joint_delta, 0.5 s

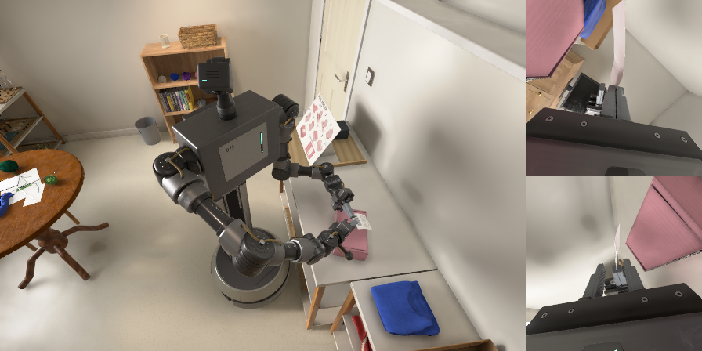R joints 76 -2 -120 73 7 10 0, 513 225 201, 1 92 -40, -16 -39 -91, 33. L joints -8 -1 38 106 -66 3 -55, 478 274 187, 87 -50 6, 16 39 91, 0. Torso joints 842. Base. Camera 737 -405 1127, -54 43 -72, 66 75 -5

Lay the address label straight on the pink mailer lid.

R476457506439492511499501 B500500500
